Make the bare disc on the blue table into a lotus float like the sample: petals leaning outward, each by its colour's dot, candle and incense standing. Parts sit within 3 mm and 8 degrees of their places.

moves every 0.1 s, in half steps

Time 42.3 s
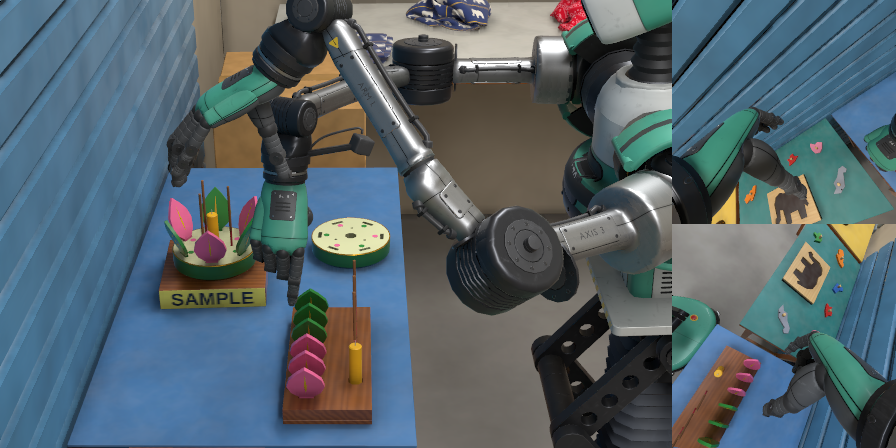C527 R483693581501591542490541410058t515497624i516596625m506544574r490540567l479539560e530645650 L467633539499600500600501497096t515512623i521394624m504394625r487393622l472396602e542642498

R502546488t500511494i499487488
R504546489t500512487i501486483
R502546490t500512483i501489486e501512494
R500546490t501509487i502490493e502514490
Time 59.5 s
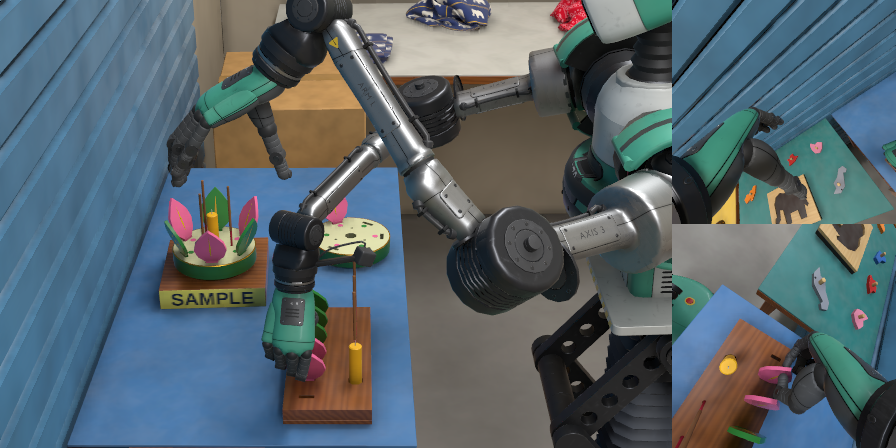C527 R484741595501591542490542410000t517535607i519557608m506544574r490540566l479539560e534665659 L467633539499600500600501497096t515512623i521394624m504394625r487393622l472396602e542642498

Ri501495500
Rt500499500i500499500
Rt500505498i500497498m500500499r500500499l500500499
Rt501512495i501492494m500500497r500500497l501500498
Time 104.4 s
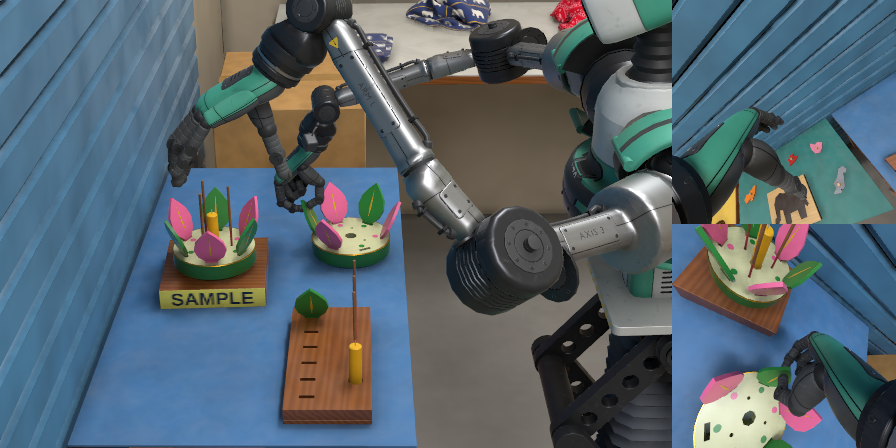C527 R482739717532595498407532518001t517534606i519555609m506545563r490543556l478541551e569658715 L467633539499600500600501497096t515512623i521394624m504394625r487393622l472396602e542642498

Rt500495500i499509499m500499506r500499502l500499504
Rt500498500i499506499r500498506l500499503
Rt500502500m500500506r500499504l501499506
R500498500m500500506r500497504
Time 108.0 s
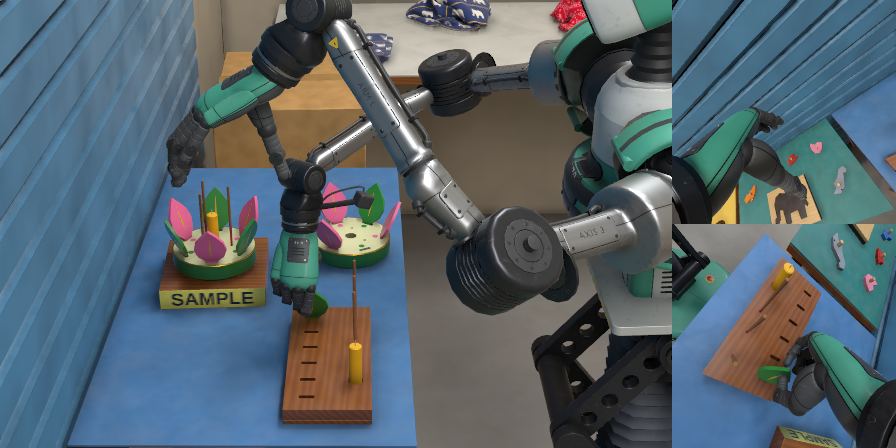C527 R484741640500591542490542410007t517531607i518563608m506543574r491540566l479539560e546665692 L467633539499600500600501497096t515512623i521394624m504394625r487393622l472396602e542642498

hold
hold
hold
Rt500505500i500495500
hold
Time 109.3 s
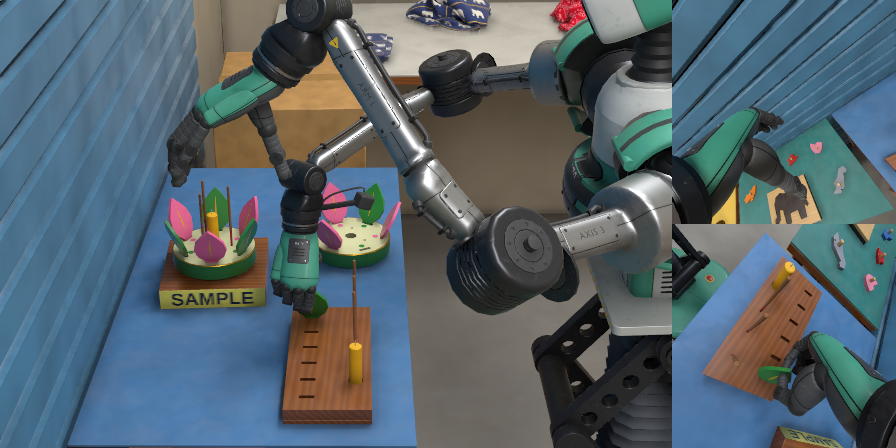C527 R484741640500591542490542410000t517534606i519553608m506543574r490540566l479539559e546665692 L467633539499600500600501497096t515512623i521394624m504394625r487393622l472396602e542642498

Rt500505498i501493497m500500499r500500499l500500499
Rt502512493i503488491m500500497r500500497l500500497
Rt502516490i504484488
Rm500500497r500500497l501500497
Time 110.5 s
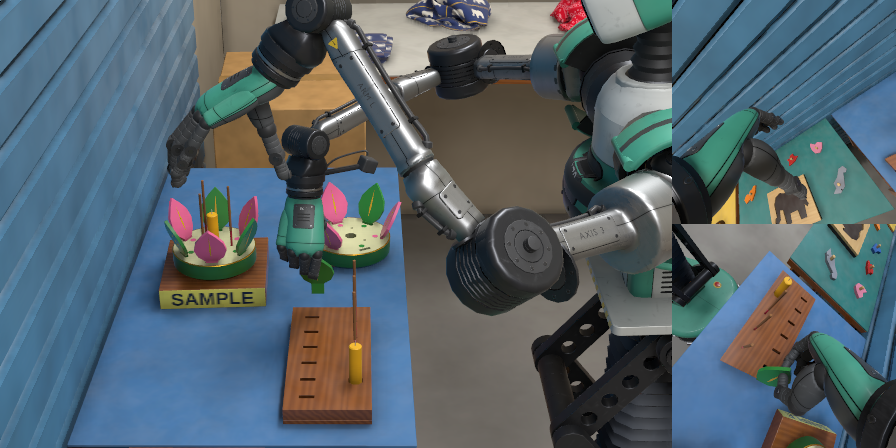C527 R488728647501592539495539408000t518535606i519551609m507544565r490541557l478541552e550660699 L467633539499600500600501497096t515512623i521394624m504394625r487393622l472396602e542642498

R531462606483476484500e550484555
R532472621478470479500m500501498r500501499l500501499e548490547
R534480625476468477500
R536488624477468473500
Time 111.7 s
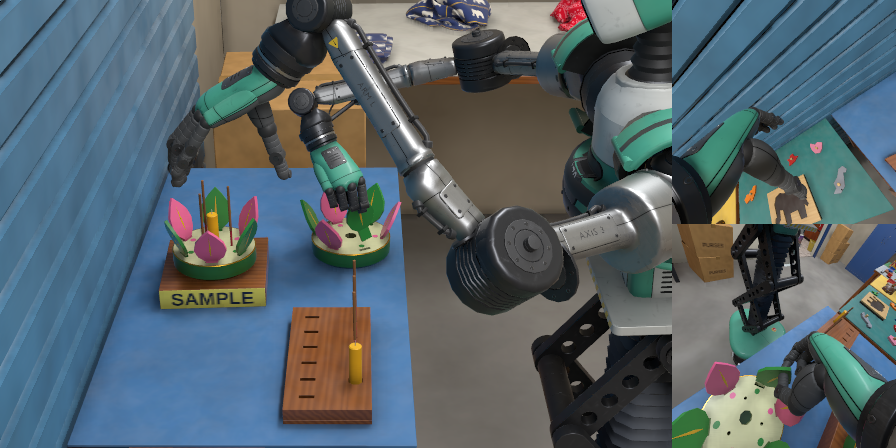C527 R506729697522597514542504409000t518536606i519550608m507545563r490543556l478542551e561661709 L467633539499600500600501497096t515512623i521394624m504394625r487393622l472396602e542642498

R500506500
hold
hold
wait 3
R500506500498498502500t502515492i504484487
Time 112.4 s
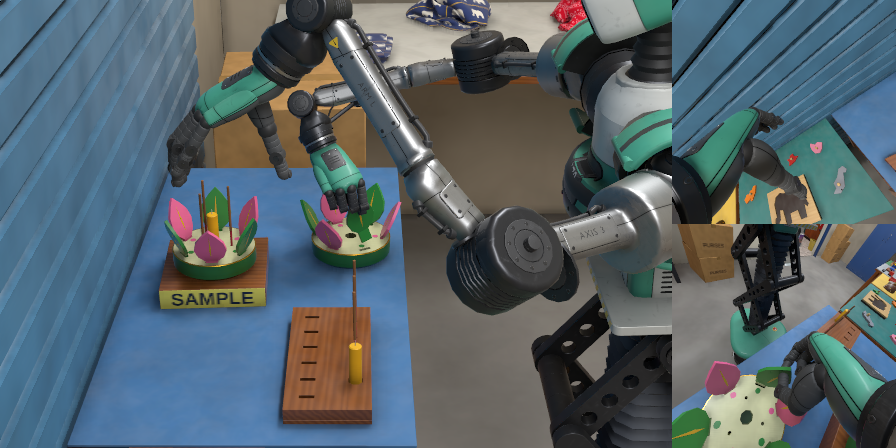C527 R506729697522596515542505409000t518536606i519550608m507545563r490543556l478542551e561661709 L467633539499600500600501497096t515512623i521394624m504394625r487393622l472396602e542642498

R502514502493496503500
R502514502e495500497
R500510502
R498508500
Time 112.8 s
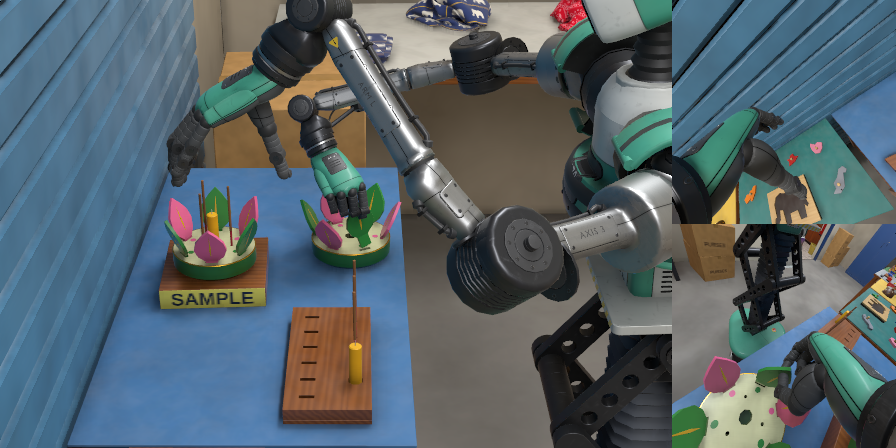C527 R506732698521597513543502410000t518536606i519551608m507545563r490543556l478542551e560661708 L467633539499600500600501497096t515512623i521394624m504394625r487393622l472396602e542642498

R500508500
R498504502
R496502501
R492502498
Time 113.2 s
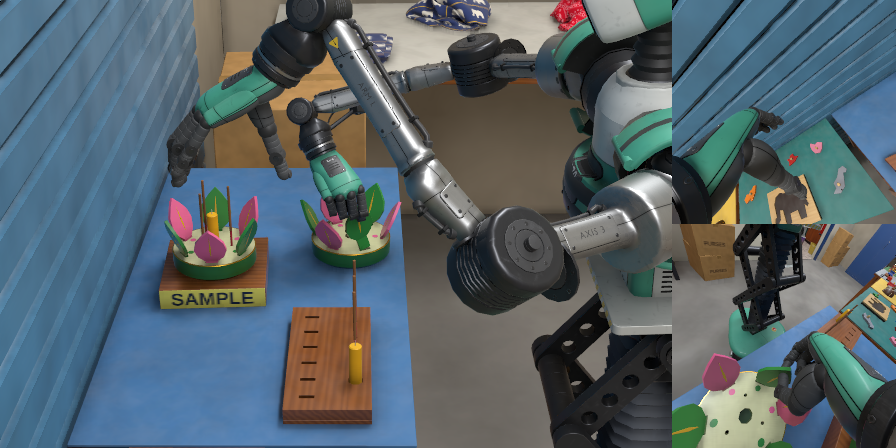C527 R505733698521597513543502410000t518536606i519551608m507545563r490543556l478542551e559662707 L467633539499600500600501497096t515512623i521394624m504394625r487393622l472396602e542642498

R495500497502500502500
R503502496506502511500
R513504497508504520500
R523506497507504526500
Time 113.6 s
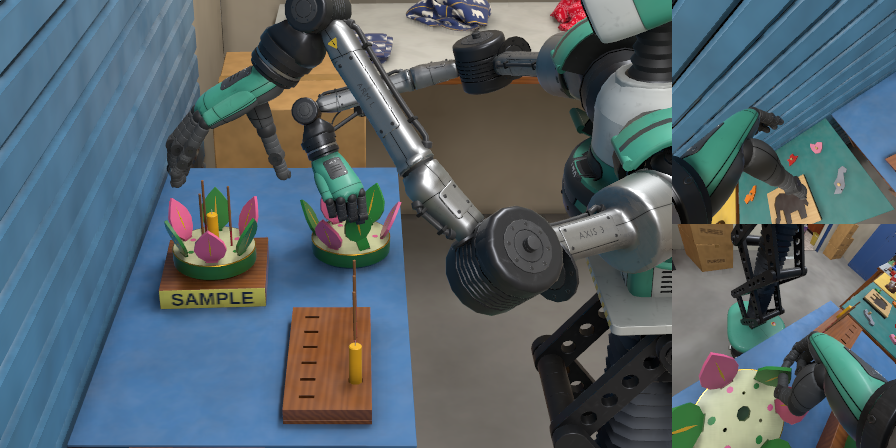C527 R505734697514598516542509410000t518535606i519551608m507545563r490543556l478542551e563661710 L467633539499600500600501497096t515512623i521394624m504394625r487393622l472396602e542642498

R527508495508502532500
R530512494509502535500
R528514492510502531500
R520514492508500520500
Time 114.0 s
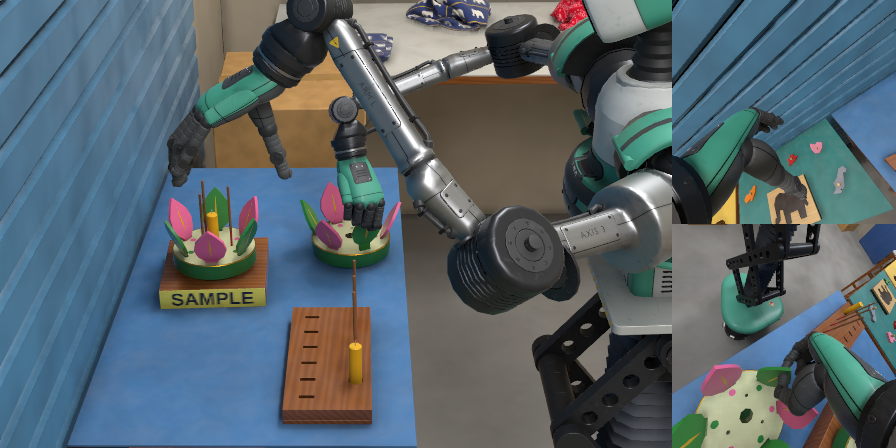C527 R510737696492597523537525410000t518535606i519551609m507545563r490543556l478542551e578657719 L468633539499600500600501497096t515512623i521394624m504394625r487393622l472396602e542642498

R510514492506500511500
R503510496
hold
R500500500i504483485
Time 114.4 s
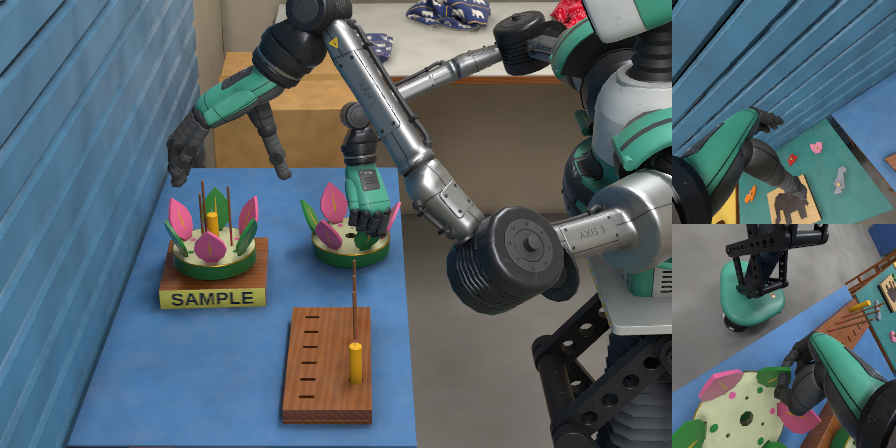C527 R511739695487596526535529411000t518535606i519551609m507545563r490543556l478542551e581656720 L467633539499600500600501497096t515512623i521394624m504394625r487393622l472396602e542642498

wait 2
Rt501508496i502491493
Rt499500500i500499500
R500500500t500499500i500501500
Rt500498500i500502500
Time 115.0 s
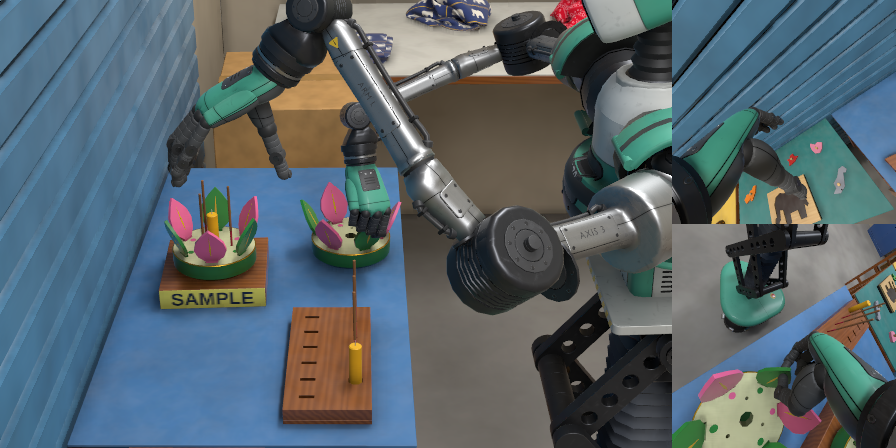C527 R511739695487596526535529411000t517534607i519552609m507545563r490543556l478542551e581656720 L467633539499600500600501497096t515512623i521394624m504394625r487393622l472396602e542642498

Rt501498500i500502500
Rt500497500i499502500
Rt500492500i499512499m500499504r500498504l501498502
Rt499489499i498516499m500498507r500499504l500499503
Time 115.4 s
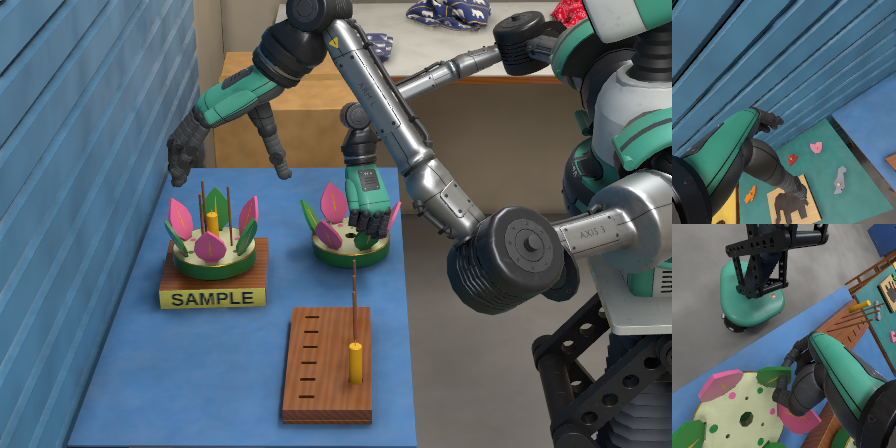C527 R511739695487596526535529411005t518530607i518556609m507544563r490543556l478542551e581657720 L467633539499600500600501497096t515512623i521394624m504394625r487393622l472396602e542642498

Rt499489500i498515499m500499509r500498507l501498506
Rt499495500r500500504l500500504
Rt500500501m500501504r500500504l500500502
Rt500502500m500501503r500500502l500500502
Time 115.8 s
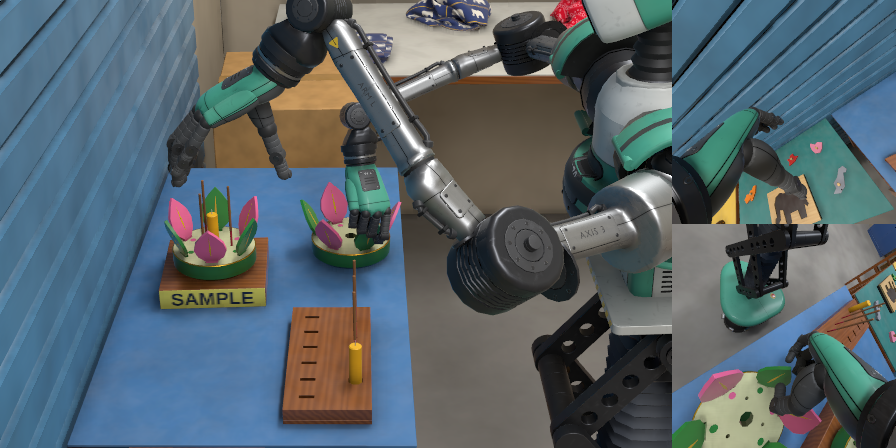C527 R511739695487596526535529411021t517521607i517571608m507543572r490541563l478540557e581657720 L467633539499600500600501497096t515512623i521394624m504394625r487393622l472396602e542642498

R500496498r500500502
R503488496
R503478495r500500501l501500501
R506466491r500499501
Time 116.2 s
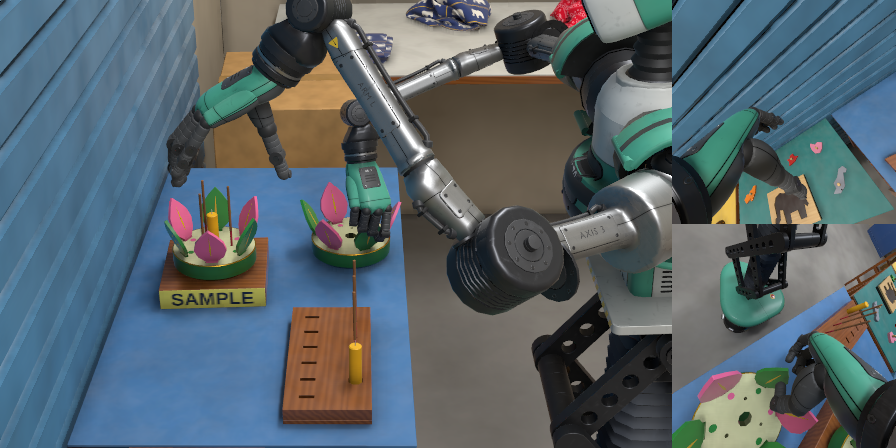C527 R512737695487596526536529411021t517522606i517571608m507544574r490541565l478540558e582656720 L467633539499600500600501497096t515512623i521394624m504394625r487393622l472396602e542642498

R502456480500506500500
R495448462498518500500r500499501l500499501
R487446436495534497500
R478448408491550496500
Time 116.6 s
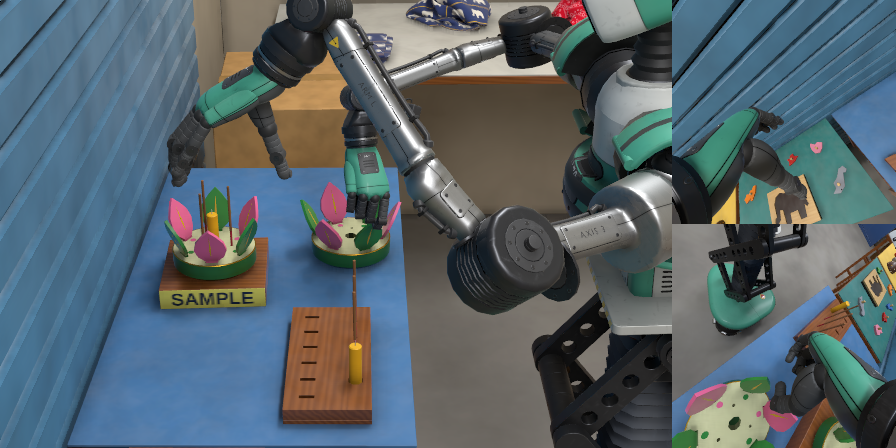C527 R511726687491596526524527407020t517522606i517571608m507544574r490540566l479539559e582654721 L467633539499600500600501497096t515512623i521394624m504394625r487393622l472396602e542642498

R474456388486564497500
R474466378486574499500e481496494
R478478377485580501500
R486488379483582505500
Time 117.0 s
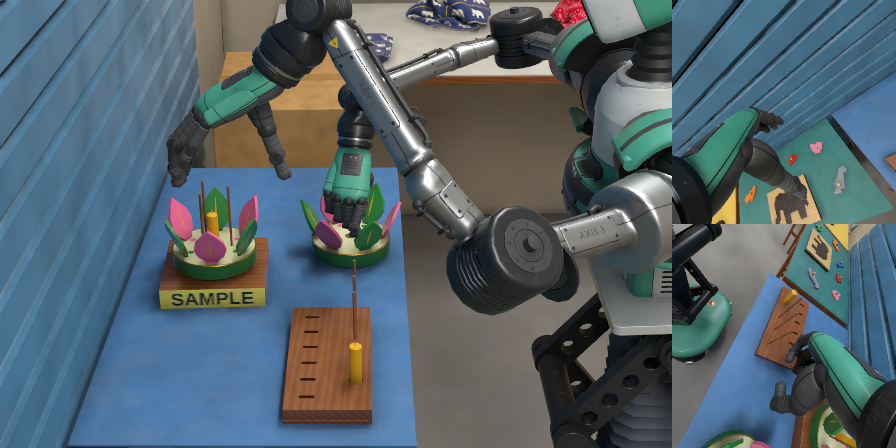C527 R505719662503598519474519405020t517522606i517571608m507544574r490540566l478539559e578654719 L467633539499600500600501497096t515512623i521394624m504394625r487393622l472396602e542642498

R493498384484582507500
R496504391486578507500
R498510391488574508500e464540476
R501516388490574510500e451566459
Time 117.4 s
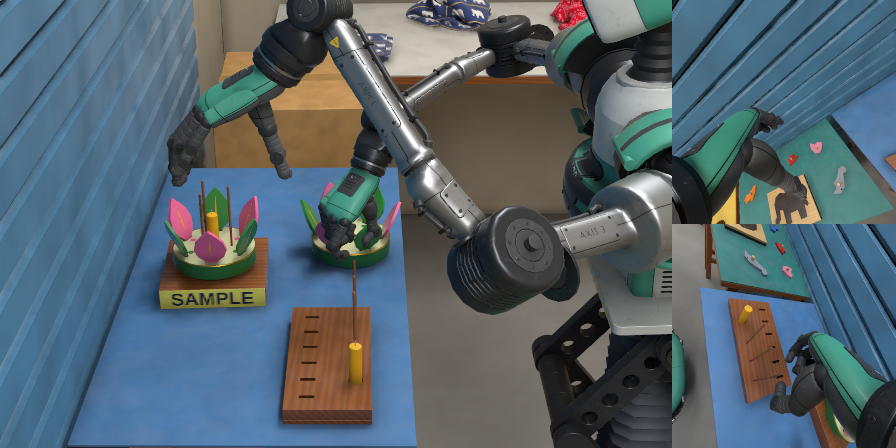C527 R504720638506600507426509434020t517522606i517571608m507544574r490540566l478539559e572658716 L467633539499600500600501497096t515512623i521394624m504394625r487393622l472396602e542642498

R501522384491576513500
R500526380493576513500
R501530378495570513500
R502536392498558512500
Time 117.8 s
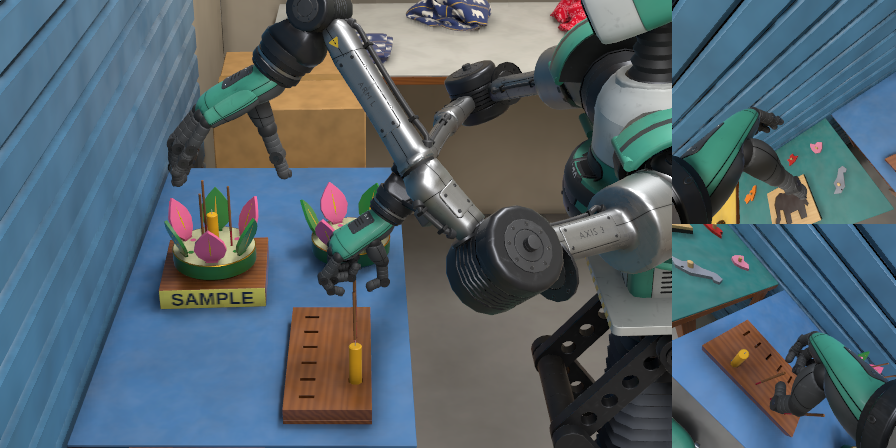C527 R503725613499600500402500481020t517522606i517571608m507544574r490540566l478539559e557675699 L467633539499600500600501497096t515512623i521394624m504394625r487393622l472396602e542642498

R502540413500542510500
R503540447501524506500
R502532478502512502500
R503522496
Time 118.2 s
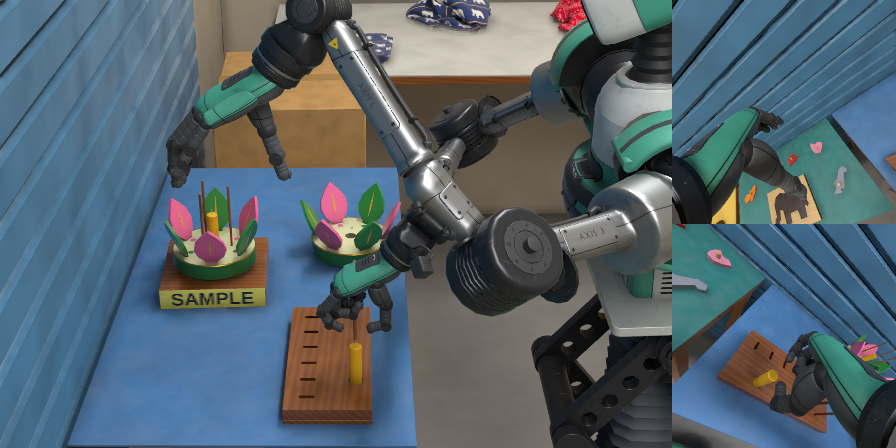C527 R503733601495600501400495502020t517522606i517571608m507544574r490540566l478539559e551685684 L467633539499600500600501497096t515512623i521394624m504394625r487393622l472396602e542642498

R500512500
hold
hold
hold
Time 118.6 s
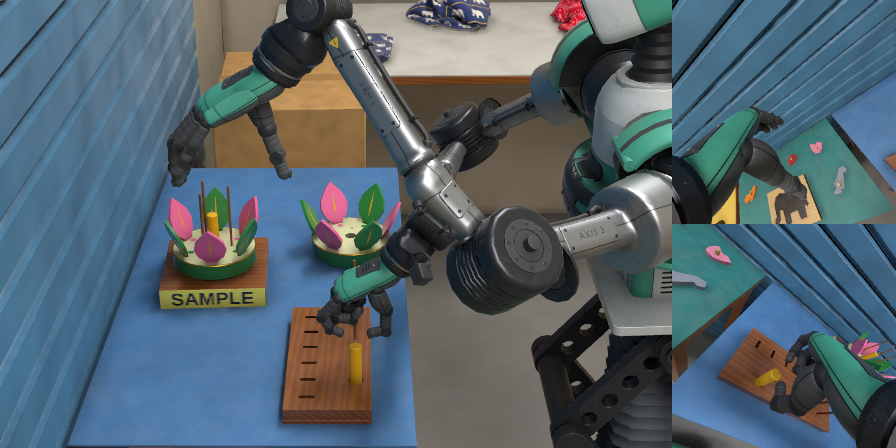C527 R503734601495600501400495502020t517522606i517571608m507544574r490540566l478539559e551686683 L467633539499600500600501497096t515512623i521394624m504394625r487393622l472396602e542642498

hold
R500518500500500502500e502500500
R500536500e504506499
R500538500e505510497
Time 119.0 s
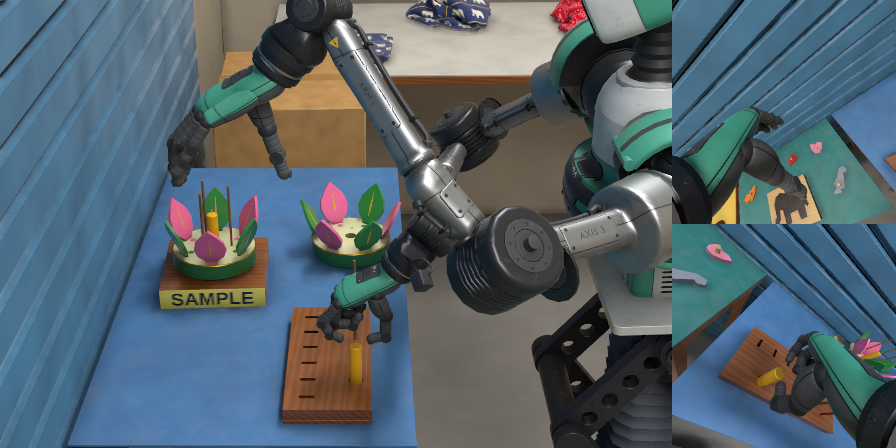C527 R503738600494600501400494502020t517522606i517571608m507544574r490540566l478539559e552686683 L467633539499600500600501497096t515512623i521394624m504394625r487393622l472396602e542642498

R500530498e505510497
R498516500
R500508500
hold
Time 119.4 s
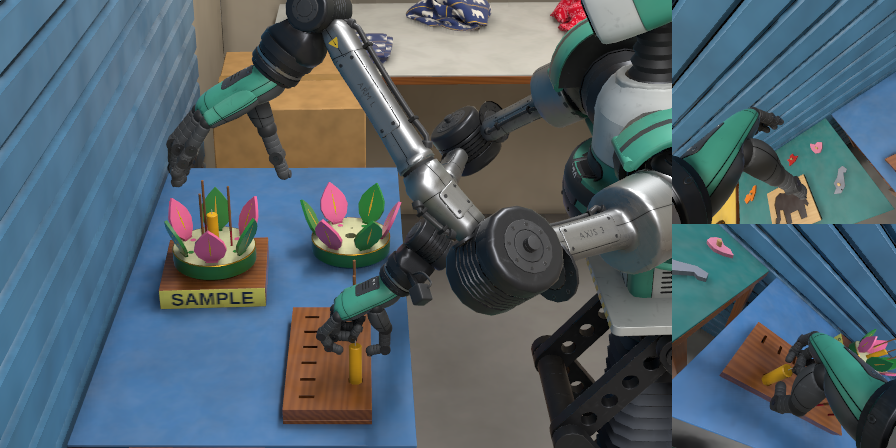C527 R503742600494600501400494502020t517522606i517571608m507544574r490540566l478539559e552688682 L467633539499600500600501497096t515512623i521394624m504394625r487393622l472396602e542642498

hold
hold
Rt501505500i501495500
hold
Ri501495500
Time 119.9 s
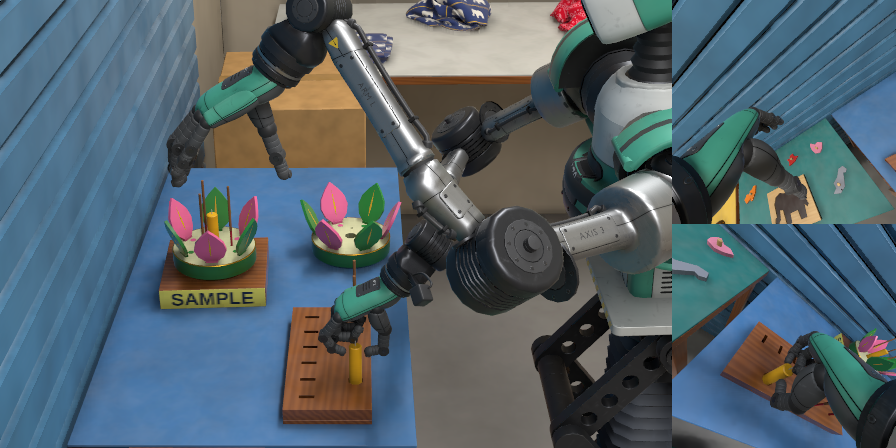C527 R503742600494600501400494502014t517526606i517567608m507544574r490540566l478539559e553688682 L467633539499600500600501497096t515512623i521394624m504394625r487393622l472396602e542642498

Rt500502500i500495500
Ri501495500
Rt500502500i501495500
Rt500503500i501495500
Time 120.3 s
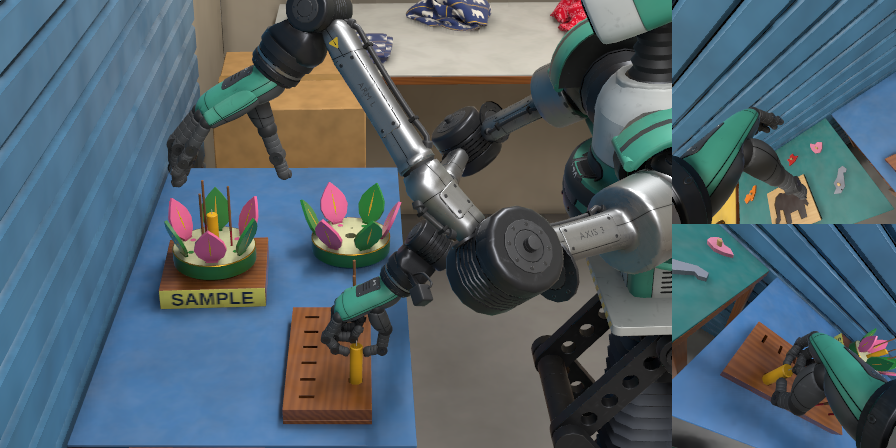C527 R503742600494600501400494502010t517528607i518562608m507544574r490540566l478539559e553688682 L467633539499600500600501497096t515512623i521394624m504394625r487393622l472396602e542642498

Rt500504500i500495500
Rt500501499i500497498
Rt501505497i501494496m500500497r500501498l501501498
Rt501510495i502491494r500500497
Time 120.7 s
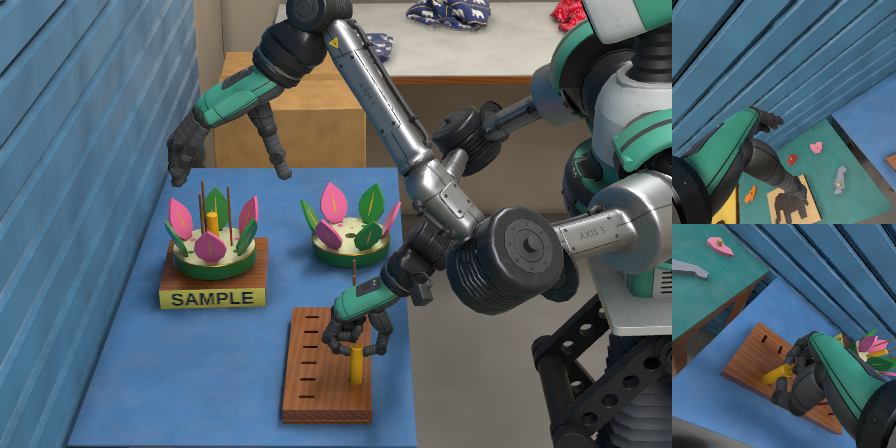C527 R503742600494600501400494502007t518530606i518560608m507544573r490540565l479539558e553688682 L467633539499600500600501497096t515512623i521394624m504394625r487393622l472396602e542642498

Ri502491495m500500497l501500497
R500496500t500511495i502488494m500500497r500500497l500500498
R500488500m500500497r500500497l500500498
R500476500m500500497r500500497l500500498
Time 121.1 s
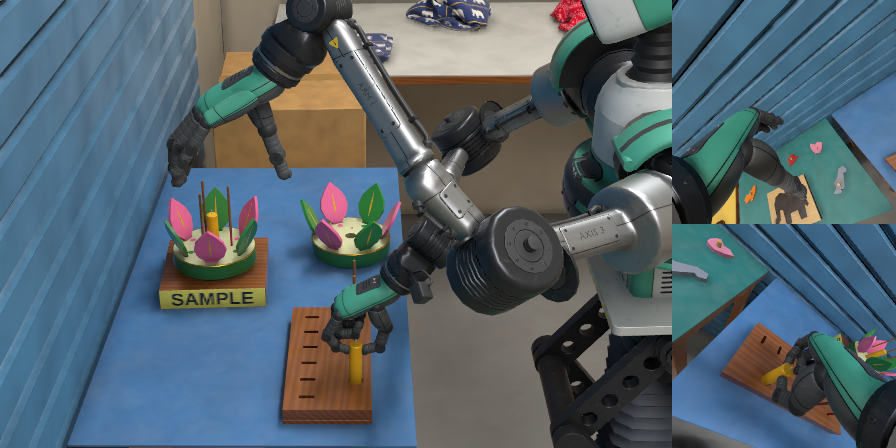C527 R503741600494600501400494502007t518531607i518561608m507544569r490540561l479540556e552687682 L467633539499600500600501497096t515512623i521394624m504394625r487393622l472396602e542642498

R500466500m500500497r500500497l501501498
R496454507
R487442522500498500500m500500497r500501497l500501498
R481434545500496498500e499460545
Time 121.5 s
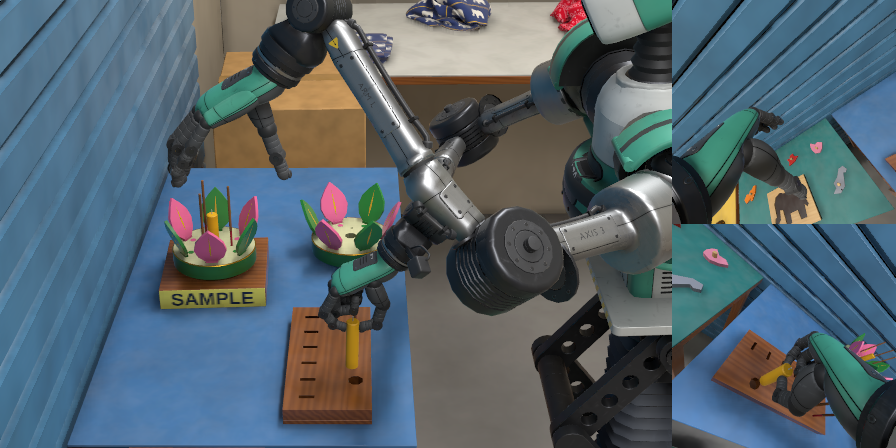C527 R502730603494600501400494501006t518531607i518561608m507544566r490541558l479541553e552685685 L467633539499600500600501497096t515512623i521394624m504394625r487393622l472396602e542642498

R473432574499492496500m500500497r500501498l500500498e511446568
R470436596499488494500
R473446613499484494500m500501498r500501499l500501499
R479458622502484492500
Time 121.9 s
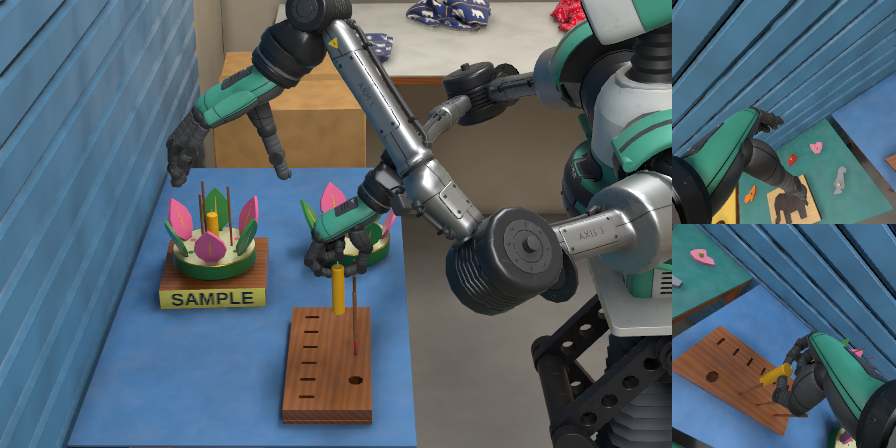C527 R496718624498600500400498492007t518531607i518561608m507545563r490542557l478541552e558673701 L467633539499600500600501497096t515512623i521394624m504394625r487393622l472396602e542642498

R486468626502482492500
R490478629500482492500r499501499l500500499
R494486629500482492500
R498494630502480490500
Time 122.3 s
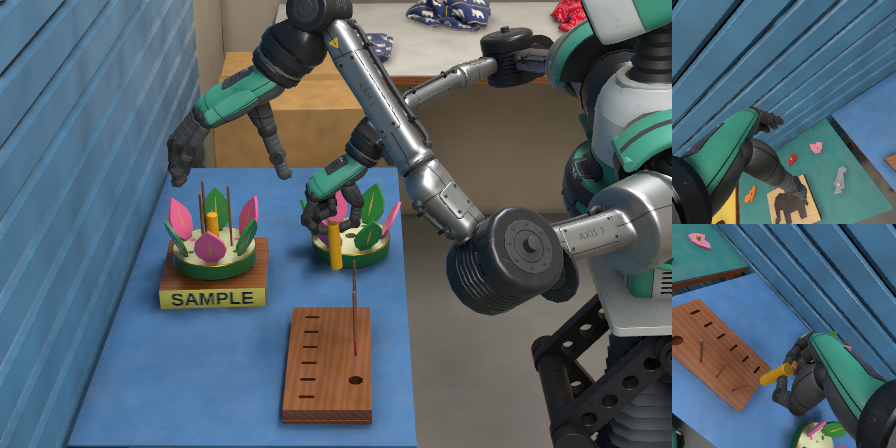C527 R495714652505600501402505479007t518531607i518561608m507545563r490542556l478542551e574662716 L467633539499600500600501497096t515512623i521394624m504394625r487393622l472396602e542642498

R500500631502480490500
R502506631502480490500
R506514630504482493500
R506520630504482493500
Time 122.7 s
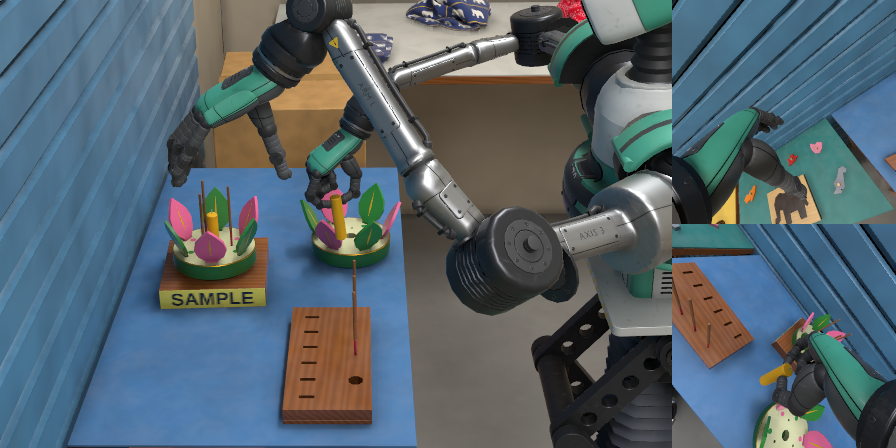C527 R496716679511599504407512466007t518531607i518561608m507545563r490542556l478541551e588654722 L467633539499600500600501497096t515512623i521394624m504394625r487393622l472396602e542642498

R506524628504482493500
R509530624504484493500
R510536620503486495500
R507540604503488495500
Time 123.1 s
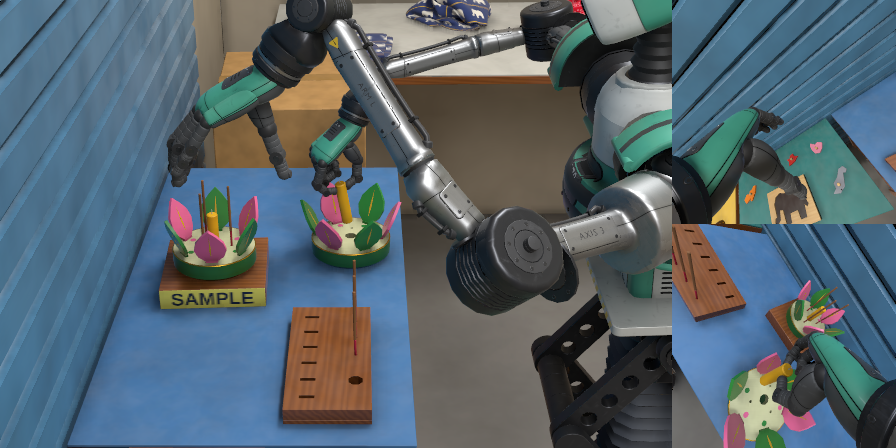C527 R499723706515599507412517456007t518531607i518561608m507545563r490542556l478541551e592652724 L467633539499600500600501497096t515512623i521394624m504394625r487393622l472396602e542642498

R506546581503492496500
R504544550
R501534523502498500500
R499522504e492500498
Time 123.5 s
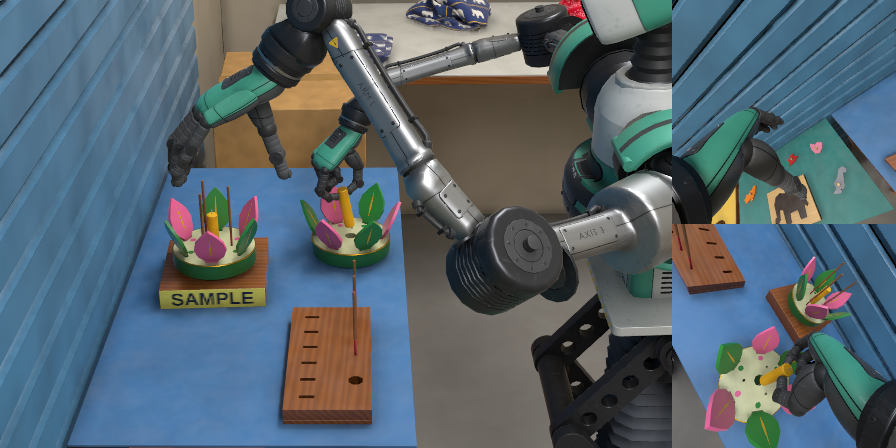C527 R499731715516598508414518453007t518531607i518561608m507545563r490542556l478541551e591654723 L467633539499600500600501497096t515512623i521394624m504394625r487393622l472396602e542642498

R500512500
R500502500
R502502498
hold
hold
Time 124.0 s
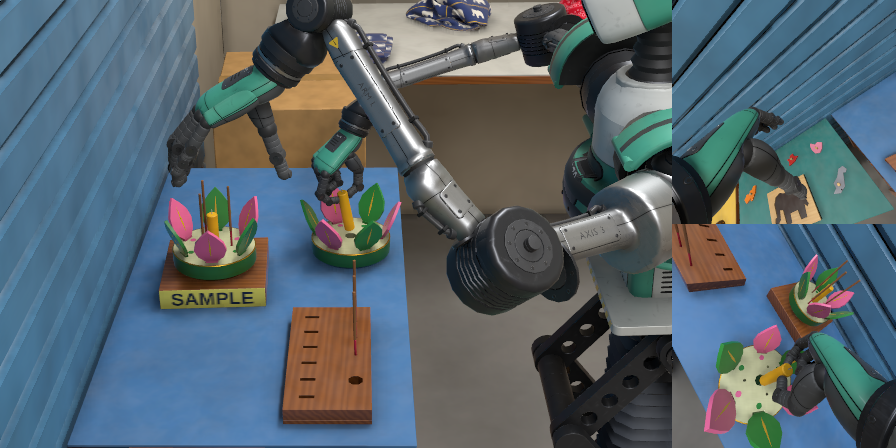C527 R499732714516598508414518453007t518531607i518561608m507545563r490542556l478541551e590654723 L467633539499600500600501497096t515512623i521394624m504394625r487393622l472396602e542642498

R502506498499500496500
R507512497499500494500
R505514497499500496500
R502510498
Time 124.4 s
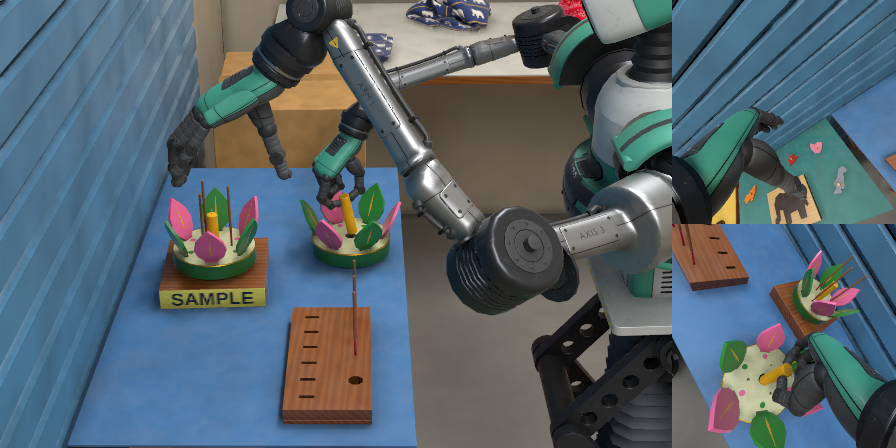C527 R500734714519598508414520453007t518531607i518561608m507545563r490542556l478541551e589654723 L467633539499600500600501497096t515512623i521394624m504394625r487393622l472396602e542642498

R500508498
R498508498
R496506497
R496502499
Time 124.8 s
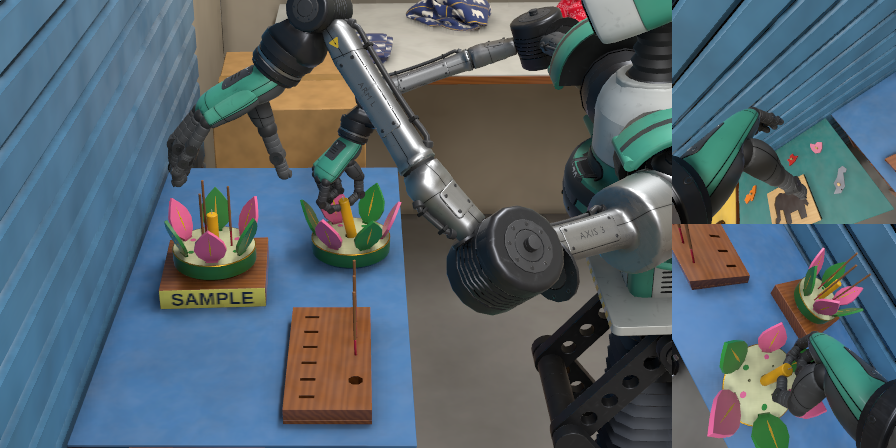C527 R500736714519598508414520453007t518531607i518561608m507545563r490542556l478541551e589655722 L467633539499600500600501497096t515512623i521394624m504394625r487393622l472396602e542642498

R498500500497498505500
R502500500494498511500
R511504504491500516500
R517506508487500522500
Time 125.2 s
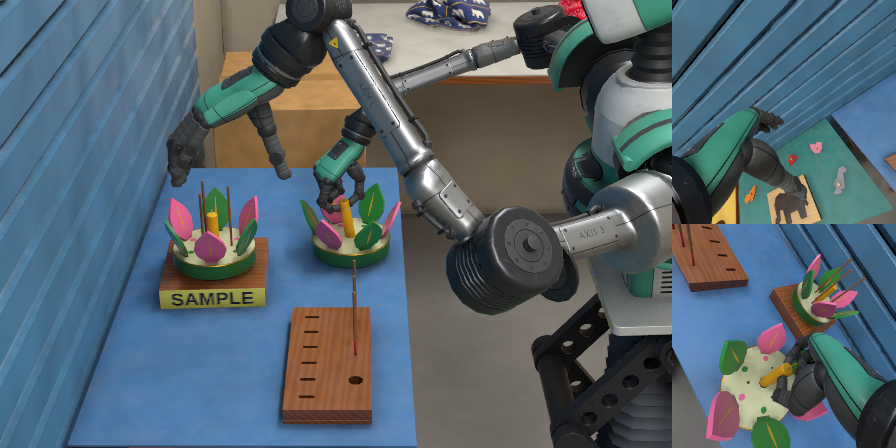C527 R500737714512599504413512452007t518531606i518561609m507545563r490542556l478541551e591654723 L467633539499600500600501497096t515512623i521394624m504394625r487393622l472396602e542642498

R518510510487500522500
R516512511490500518500
R511514508
R504512503497502504500
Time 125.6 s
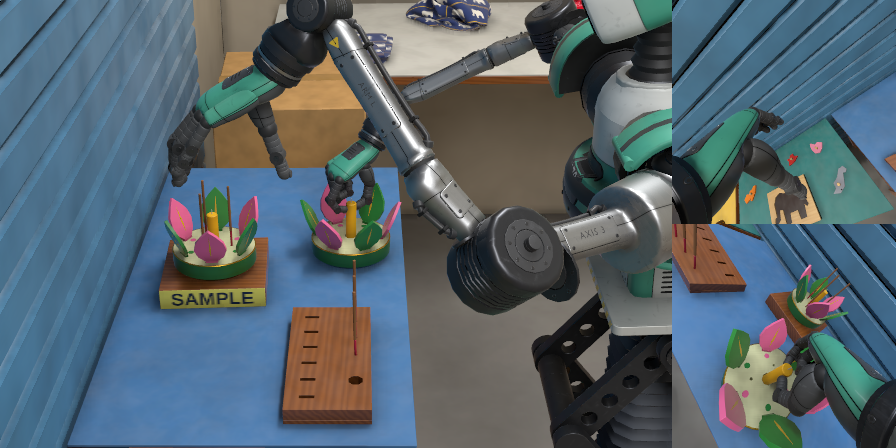C527 R503739715499600497413498451007t518531607i518561608m507545563r490542556l478541551e596652724 L467633539499600500600501497096t515512623i521394624m504394625r487393622l472396602e542642498

R502510498
R500504500t499506496i502490495
R500502500t499503498i501493497r500501499
hold
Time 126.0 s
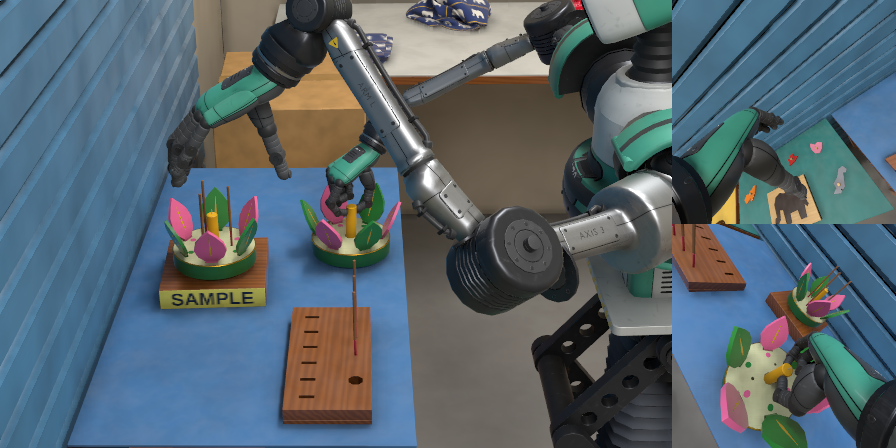C527 R503740715499600496412497452007t517531607i518561608m507545563r490543556l478541551e596652724 L467633539499600500600501497096t515512623i521394624m504394625r487393622l472396602e542642498

Rr500501500
hold
Rt500502498i501494497
Rt500501499i500498499
Rt500499500i500501500
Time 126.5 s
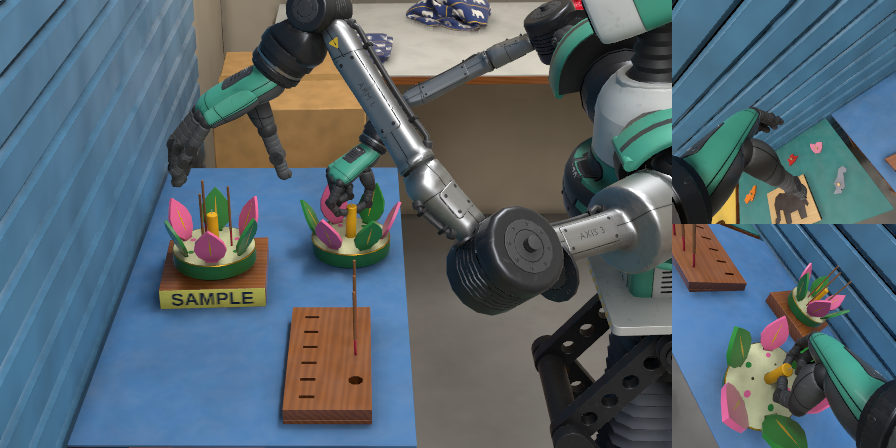C527 R503740715499600497412498452007t517531607i518561608m507545563r490543556l478542551e596652724 L467633539499600500600501497096t515512623i521394624m504394625r487393622l472396602e542642498

Rt500498500i500501500
Rt500497500i500501500
Rt500497500i500502500
Rt499494500i499507500m500499502r500499501l500499501
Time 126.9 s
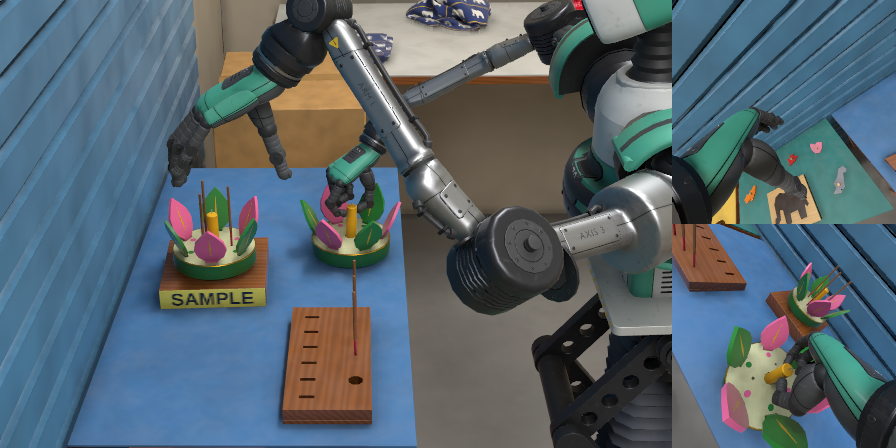C527 R503741715499600497412498452011t517528607i518563609m507545563r490543556l478542551e596652724 L467633539499600500600501497096t515512623i521394624m504394625r487393622l472396602e542642498

Rt500493501i499509499m500499505r500499502l501497503
Rt500496500i499506499m500498507r500498503l500499504
Rm500499507r500498507l501499503
R500498500m499500506r500500505l501500506
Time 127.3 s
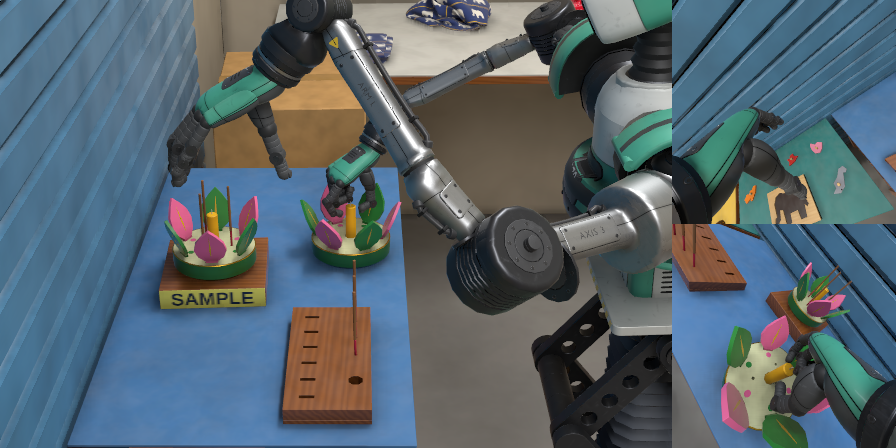C527 R503741715499600497412498452020t517522607i517571608m507543570r490541560l478540554e596652724 L467633539499600500600501497096t515512623i521394624m504394625r487393622l472396602e542642498

R500494500r500500504
R500488500m500500503r500500502
R500478500r500500502l500500502
R501470496m500500501r500500502
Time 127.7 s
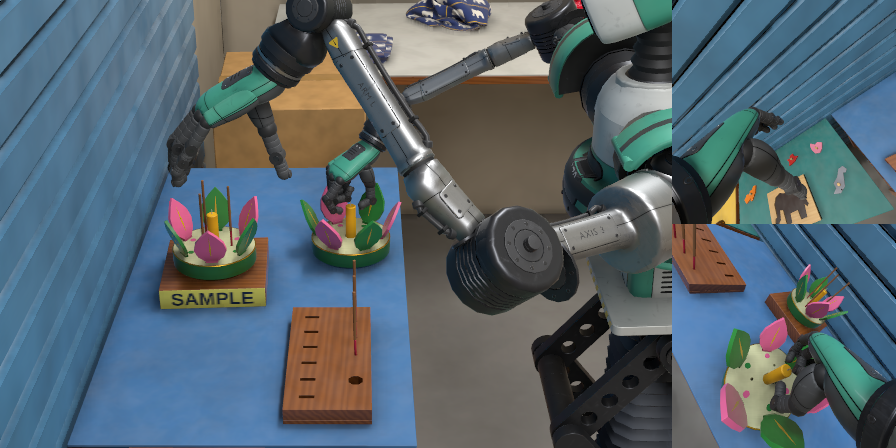C527 R503738715499600497412498452020t517523607i517571608m506543574r490541564l479539559e596651724 L467633539499600500600501497096t515512623i521394624m504394625r487393622l472396602e542642498

R501460476500498500500r500499501
R501454445500494500500r500499501
R500456410502492502500
R501462386502490502500
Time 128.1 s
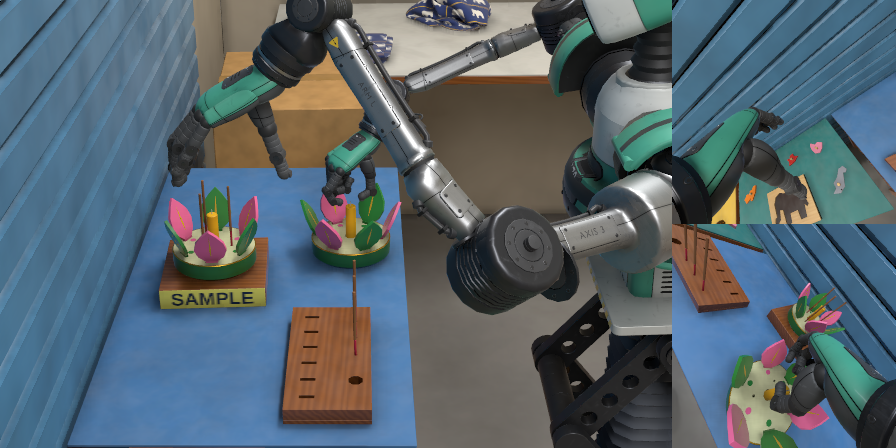C527 R503730705499600497414497449020t517523607i517571608m506543574r490540566l478539560e599648724 L467633539499600500600501497096t515512623i521394624m504394625r487393622l472396602e542642498

R502466370500486502500
R503470364497484504500
R506470362497484504500
R507468365499484504500
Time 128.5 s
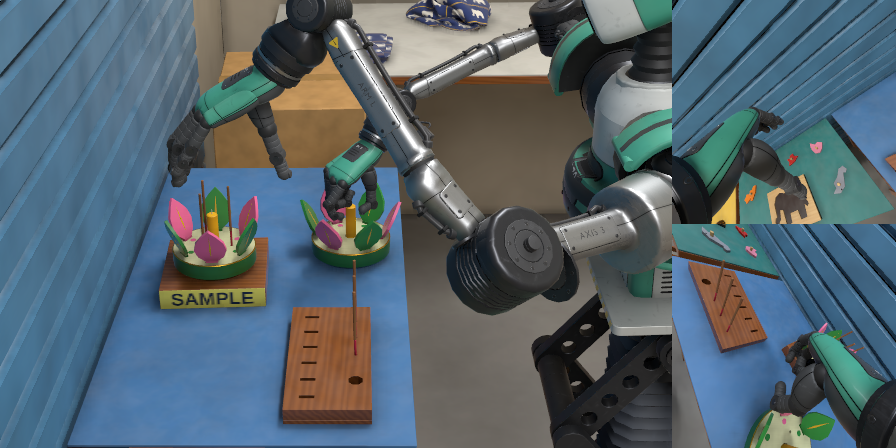C527 R503723677496600497420495440020t517523607i517571608m506543574r490540566l478539560e596650724 L467633539499600500600501497096t515512623i521394624m504394625r487393622l472396602e542642498

R507470367499484504500
R507474369499486504500
R506484383500490502500e448532485
R503496407498492502500
